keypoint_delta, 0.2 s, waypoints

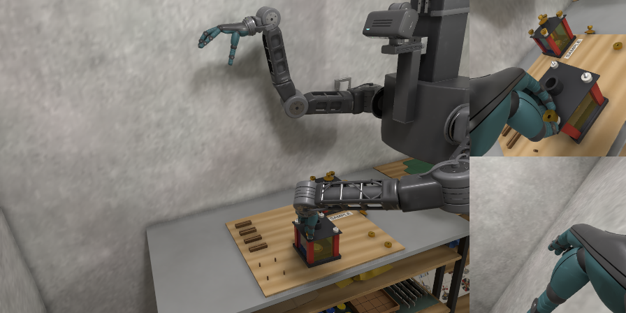R -76 121 1204, -58 81 -13, -78 -59 -19, 96, tips 15 -12 123, 21 106 124, 4 106 125, -13 107 122. L 179 683 905, -1 100 0, -13 -1 -99, 17, tips 15 -32 124, 24 -63 125, 6 -63 125, -10 -43 56. Base. Camera 830, -4 39 92, 99 10 0

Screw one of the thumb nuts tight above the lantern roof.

R499500500 L498500500493500519508500483t498485495i499508498m500508497r500500500 B500500500
